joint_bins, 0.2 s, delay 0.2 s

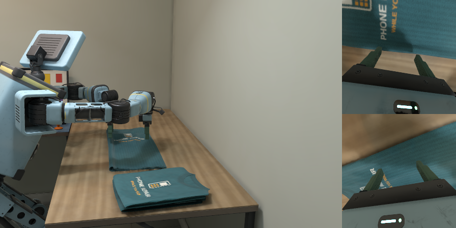R joints 118 24 -84 64 85 -92 -111, 649 -192 871, 1 1 -100, -50 -86 -1, 90. L joints 118 2 -86 82 85 -94 50, 493 -63 872, 2 1 -100, -50 -86 -2, 90. Torso joints 349. Base. Camera -315 -1692 1425, 58 78 -24, 80 -60 3

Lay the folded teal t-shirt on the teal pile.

127 121 128 116 127 129 116 208 126 121 128 119 126 130 133 208 128 128 128 128
